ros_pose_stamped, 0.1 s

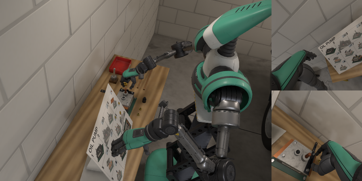R 438 -139 113, 1 0 -100, 98 -18 1, 16, tips 15 25 124, 15 69 125, 6 44 74, -10 40 66, -21 39 59. L 373 466 342, 0 0 -100, -100 0 0, 96, tips 15 12 123, 21 -106 124, 4 -106 125, -13 -107 122, -28 -104 102. Base. Camera 390 1023 1132, 0 -74 -67, -99 -9 11
right_pose: {position: {x: 0.4377, y: -0.1394, z: 0.1127}, orientation: {x: 0.769, y: 0.639, z: 0.002, w: 0.004}}
right_gripper: {position: 0.0163}
right_thumb: {thumb_x: 0.0149, thumb_y: 0.0250, thumb_z: 0.1239}
right_index: {index_x: 0.0148, index_y: 0.0692, index_z: 0.1251}
right_middle: {middle_x: 0.0064, middle_y: 0.0436, middle_z: 0.0740}
right_ring: {ring_x: -0.0100, ring_y: 0.0401, ring_z: 0.0661}
right_little: {little_x: -0.0214, little_y: 0.0388, little_z: 0.0594}
left_pose: {position: {x: 0.3726, y: 0.4655, z: 0.3422}, orientation: {x: -0.707, y: 0.707, z: 0.000, w: 0.001}}
left_gripper: {position: 0.0960}
left_thumb: {thumb_x: 0.0150, thumb_y: 0.0120, thumb_z: 0.1231}
left_index: {index_x: 0.0211, index_y: -0.1056, index_z: 0.1242}
left_middle: {middle_x: 0.0040, middle_y: -0.1062, middle_z: 0.1253}
left_ring: {ring_x: -0.0126, ring_y: -0.1069, ring_z: 0.1215}
left_little: {little_x: -0.0281, little_y: -0.1044, little_z: 0.1022}
base: {forward: 0.0000, left: 0.0000, turn_left: 0.000}

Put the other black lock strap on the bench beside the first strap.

right_pose: {position: {x: 0.4377, y: -0.1393, z: 0.1104}, orientation: {x: 0.770, y: 0.639, z: 0.001, w: 0.001}}
right_gripper: {position: 0.0159}
right_thumb: {thumb_x: 0.0151, thumb_y: 0.0249, thumb_z: 0.1239}
right_index: {index_x: 0.0146, index_y: 0.0689, index_z: 0.1251}
right_middle: {middle_x: 0.0064, middle_y: 0.0440, middle_z: 0.0746}
right_ring: {ring_x: -0.0100, ring_y: 0.0400, ring_z: 0.0655}
right_little: {little_x: -0.0211, little_y: 0.0389, little_z: 0.0594}
left_pose: {position: {x: 0.3730, y: 0.4655, z: 0.3419}, orientation: {x: -0.707, y: 0.707, z: 0.000, w: 0.001}}
